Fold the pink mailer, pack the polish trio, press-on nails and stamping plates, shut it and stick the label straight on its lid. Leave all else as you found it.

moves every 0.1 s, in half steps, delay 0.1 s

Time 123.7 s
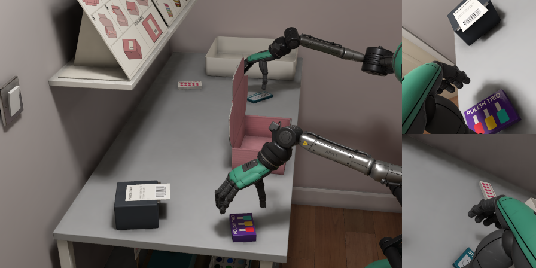C527 R537706753481598493413486547088t515496624i521599625m504598625r487599621l472598605e650686752 L517707559498600500600502505086t515504625i521403625m504402625r487402622l472401605e619671523

R482508531496534501500 L500552500t500499500i500501500m500501500r500501500l500502501
R481506534496538501500 L500548500t500494500i500504500m500503500
R482506533496536501500 L502538500t500499500i500501500m500501500
R485504527498530501500 L502526500t500494500i500503500m500503500
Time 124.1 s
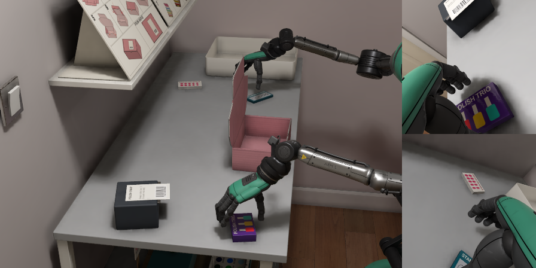C527 R534708760479598495426488566088t515496624i521599625m504598625r487599621l472598605e644688750 L517718559498600500600502505079t515500625i520406625m504405625r487405622l473404606e620675523

R489504520498522501500 L502518500t500503500i501499500m500500501
L500508500m500500501
Lm500499500
Li500499500
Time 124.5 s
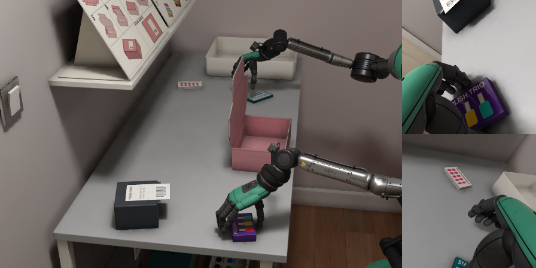C527 R531709764478597496438489578088t515496624i521599625m504598625r487599621l472598605e640690747 L517722559498600500600502505078t515499625i521407625m504406626r487406622l472404607e620676523

hold
hold
hold
R496500507500508502500 L500498500t500497500i500505500m500505500r500504500l500504502
R492502517498518501500 L500496500
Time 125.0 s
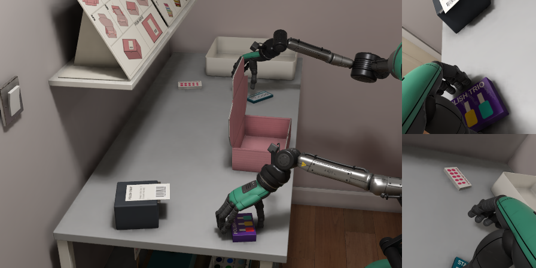C527 R531709764477597497439488578088t515496624i521599625m504598625r487599621l472598605e640690747 L517722559498600500600502505080t515501625i521406626m504406625r487406622l472404607e620676523

R486506525496528501500 L500496500m500505500r500504500l500504502
R482508531496534501500 Lt500497500i500504500m500505500r500504500l500504501
R482508533496538501500 L500498500i500505500m500505500r500504500l500507501
R481506534496538501500 Lt500497500m500505500r500505500l500504500
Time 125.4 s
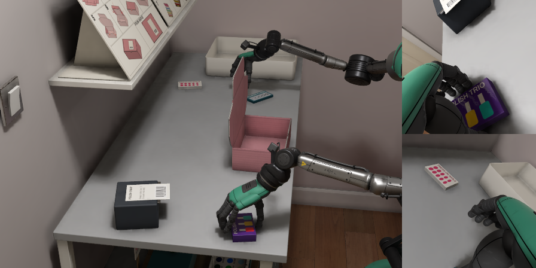C527 R528710770476597499457490590088t515496624i521599625m504598625r487599621l472598605e634691744 L517722559498600500600502505069t515497625i521412625m504413625r487411622l473412609e620676523

R479506534496538501500 Lt500497500i500505500m500505500r500505500l499500499
R482508533496536501500 Li500505500m500505500r500505500l499497498
R483508529496532501500 Lt500497500i500505500m500505500r500505500l499497498
R486506525498528501500 L502496500t500497500i500505500m500505500r500505500l499497498
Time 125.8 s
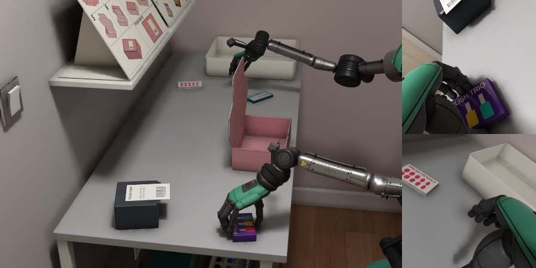C527 R524712777476597502483494598088t515496624i521599625m504598625r487599621l472598605e623689738 L517721559498600500600502505060t515494625i521419625m504419625r487417622l474417611e620676523

R492502515500518502500 L502484500t500497500i500505500m500505500r500505500l499497498
R497500505 L502468499t500501500i500505500m499500500r500505500l499492498
L505450497t500496500i500502500m500501500r500505500e499476496
R502498500500500500500 L513438497t500489499i500503499m500501499
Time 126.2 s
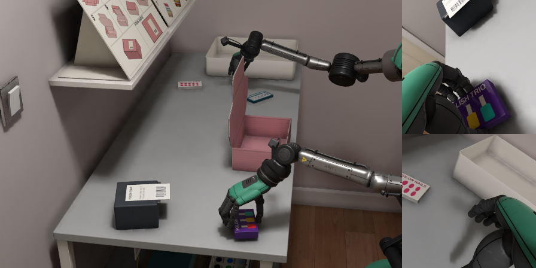C527 R522712780475597504494494600088t515496624i521599625m504598625r487599621l472598605e617686734 L518717559498600500600502505057t515494625i521423626m504422626r487423622l473414610e620675523

L537436491t501483499i500505499m500504499r500502499
L560444482
L574444475t500484499i500509499m500506499
L582444475500500498500
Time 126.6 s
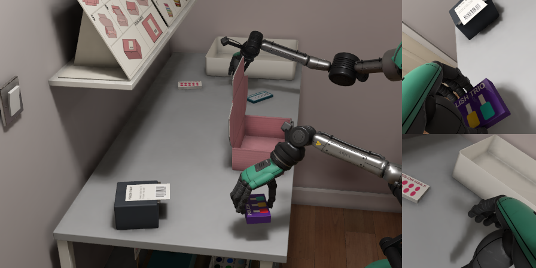C527 R522712780475597504494494600088t515496624i521599625m504598625r487599621l472598605e617686734 L527704556498600500600502505054t516491625i521422625m504422625r487423621l472410609e625670518

L586444476
L582448477t499484499
R500500500 L567458479
L549468485
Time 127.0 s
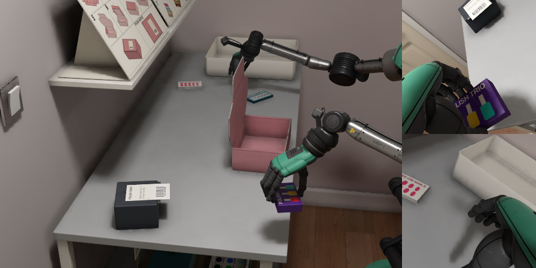C527 R522712780475597504494494600088t515496624i521599625m504598625r487599621l472598605e617686734 L544693551498600500600502505054t516492625i521423625m504423625r487423621l472410609e639666509

L525482492
hold
L500500500
hold
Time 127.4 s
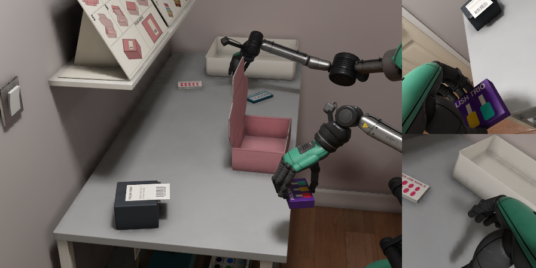C527 R522712780475597504494494600088t515496624i521599625m504598625r487599621l472598605e617686734 L549690550498600500600502505054t515492625i521423625m504423625r487423621l472410609e644664506

hold
B503499500
B509496500
B516493500
B522490499
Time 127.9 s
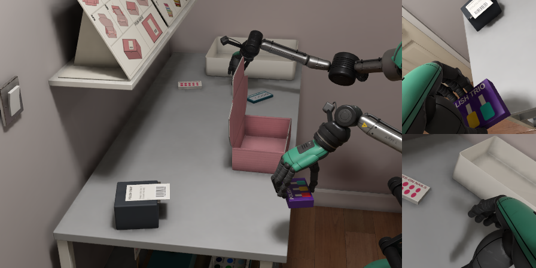C527 R521711780475597504494494600088t515496624i521599625m504598625r487599621l472598605e616686734 L548690550498600500600502505054t515492625i521423625m504423625r487423621l472410609e642664507

B526488499
B530487499
B533486500
B536485500
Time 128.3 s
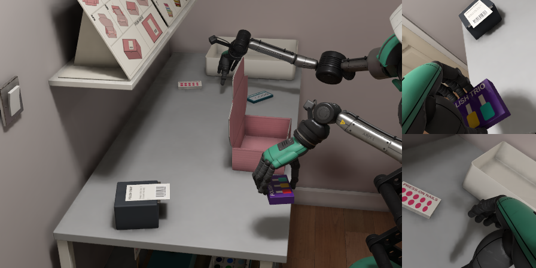C527 R510712786475597504494494600088t515496624i521599625m504598625r487599621l472598605e605686739 L536690555498600500600502504054t515492625i521423625m504423625r487423621l472410609e631664512

B536484500
B535484499
B534485499
B531487499
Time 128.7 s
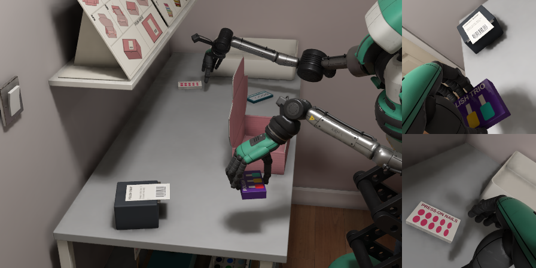C527 R494713792476597504494494600088t515496624i521599625m504598625r487599621l472598605e589686745 L520690562499600500600501504054t515492625i521423625m504423625r487423621l472410609e615664518

B527489500
Lt498484499 B521491500
B516493500
B510495499
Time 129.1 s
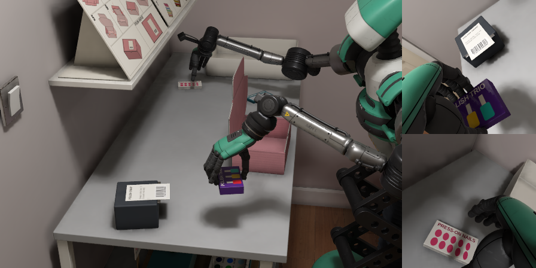C527 R482713797476597504494494600088t515496624i521599625m504598625r487599621l472598605e577686750 L508690566499600500600501504054t515492625i521423625m504423625r487423621l472410609e603664523

hold
hold
hold
hold
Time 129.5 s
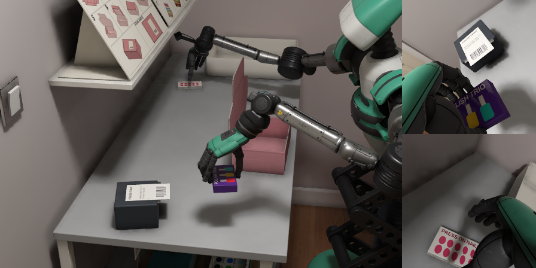C527 R480712799476597504495494600088t515496624i521599625m504598625r487599621l472598605e575686751 L505690568499600500600501504054t514492625i521423625m504423625r487423621l472410609e600664524

hold
hold
Lt501484499i499507499r501502500
hold
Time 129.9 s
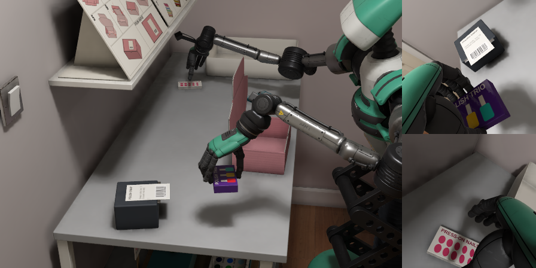C527 R480712798475597504495494600088t515496624i521599625m504598625r487599621l472598605e575686751 L505690568498600500600502504054t514492625i521423625m504423625r487423621l472410609e600664524

hold
hold
R500512502500498500500t500504500i500496500m500497500r500495500l500497501
R498526501t500504501i500498501m500499500
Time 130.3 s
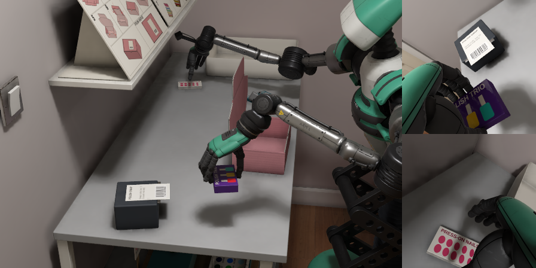C527 R480712798475597504495494600088t515496624i521599625m504598625r487599621l472598605e575686751 L505690568498600500600502504054t515492625i521423625m504423625r488423622l473410609e600664524

R497540503500496500500t500509501i500496501m500498500
R497546503t500501500i500499500m501500500l500501500
R498542501500498500500t500504500i500497500m500498500
R500532500t500508500i500496500m500497500
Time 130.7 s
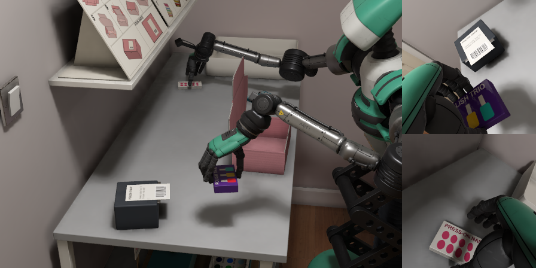C527 R480720799476597504492494600078t515502625i521595626m504596625r487594621l473593608e576688751 L505690568498600500600502504054t515492625i521423625m504423625r488423622l473410609e600664524

R500522500t500499500i500499500
R500516500t500502500i500499500
Rt500494499i501501499
Rt499494499
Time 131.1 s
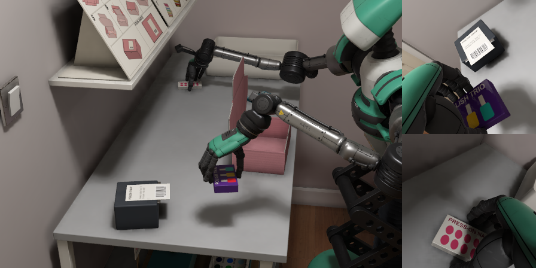C527 R479725799475597503492494600073t516505625i521592626m504593625r487594621l473595607e576690750 L506690568498600500600502504054t515492625i521423625m504423625r488423622l473410609e600664524

Rt499492499
Rt498492499i500501500
Rt499501500i500496500m500497500r500496500l500499500
Rt499505500i500494500m500495500r500494500l500497501
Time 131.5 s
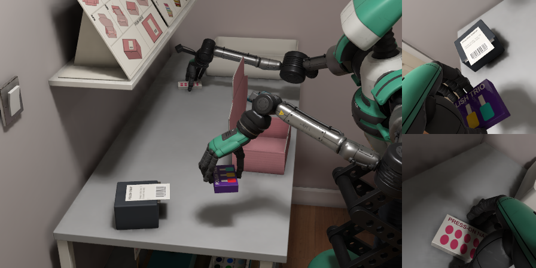C527 R479725799475597503492495600076t516502624i521593625m504593625r487594621l473595607e576690750 L506690568498600500600502504054t515492625i521423625m504423625r488423622l473410609e600664524

R500502498m500495500r500494500
R500500500t499506500i500494500m500495500r500494500l500493502
Rt499506500i500494500m500495500r500494500l500491501
Rt499506500i500494500m500495500r500494500
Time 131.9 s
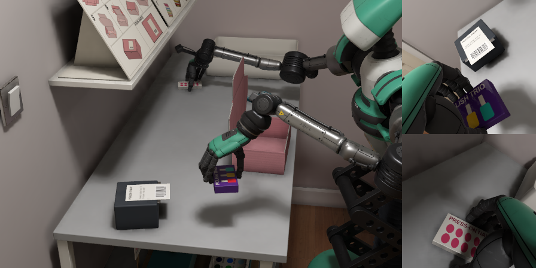C527 R479725799475597503492495600068t516505624i521587625m504588625r487588621l472591608e576690750 L506690568498600500600502504054t515492625i521423625m504423625r488423622l473410609e600664524

R500498500i500495500m500495500r500495500l500495500
Rt500505500i500495500m500495500r500495500l500495500
R500496500t500505500i500495500m500495500r500495500l500494500
R500484500t500505500i500495500m500495500r500495500l500495500
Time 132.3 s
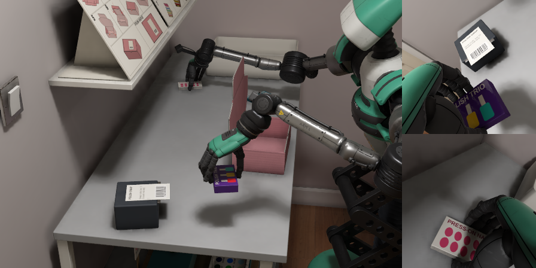C527 R479725799476597503492495600055t515510624i521580625m504582625r487581621l473582609e576690750 L505690568498600500600502504054t515492625i521423625m504423625r488423622l473410609e600664524

R502470500t500500501i500495500m500495500r500495500l500495500
R503454495500498500500t500499500i500501500m500495500r500495500l500494500
R506444485500494500500m500495500r500496500
R512448462500484500500m500495500r500496500l500495500 Lt501484499i500508499r499502500
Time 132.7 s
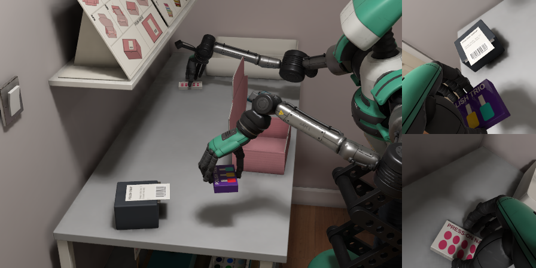C527 R480719799476597503491494599048t515512625i521575625m504575625r487575621l472574609e576688751 L505690568498600500600502504054t515492625i521423625m504423625r488423622l473410609e600664524

R518460436500474500500m500495500r500496500l500495500
R522468419500466500500m500495500r500496500l500495500e547520528
R526472412500462500500m500495500r500496500l500495500e547514528
R526474410500462500500m500495500r500496500l500495500e542512523
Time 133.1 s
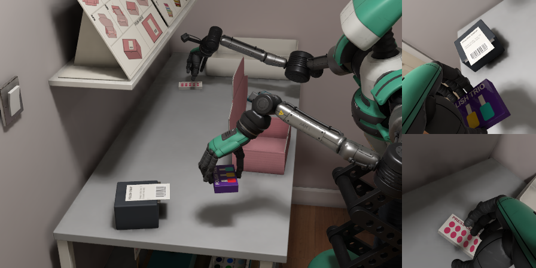C527 R483710786475597499474494597047t515511624i521578625m504569625r487570621l472568609e583691755 L505690568498600500600502504054t515492625i521423625m504423625r487423622l473410609e600664524

R524474411500464500500m500495500r500496500l500495500e531508516
R518480426499470498500m500495500r500496500l500495500
R513486448499476498500m500495500r500496500l500495500
R509492473m500495500r500496500l500495500
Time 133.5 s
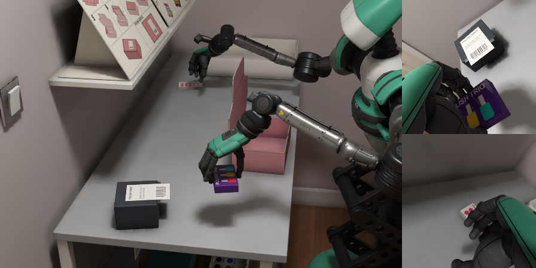C527 R487705768476597494451494587044t515511624i521578625m504563625r487565621l472562609e590693759 L505690568498600500600502504054t515492625i521423625m504423625r487423622l472410609e600664524

Rm500495500r500496500l500495500
Rm500495500r500496500l500495500
Rm500495500r500496500l501496500
Rm500494500r500496500
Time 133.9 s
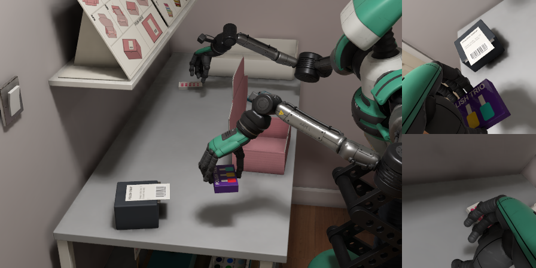C527 R489704765477597492446494584041t515511624i521578625m504557626r487560621l472556609e591693759 L505690568498600500600502504054t515492625i521423625m504423625r487423622l472410609e600664524

Rt500506500m500499499r500503500l500503500
R500500500t500512499i500496500m500499499r500503500l500509500
Rt500507500i500498500m500498500r500497500l500501500
Rt500508500i500495500r500496500l500496500
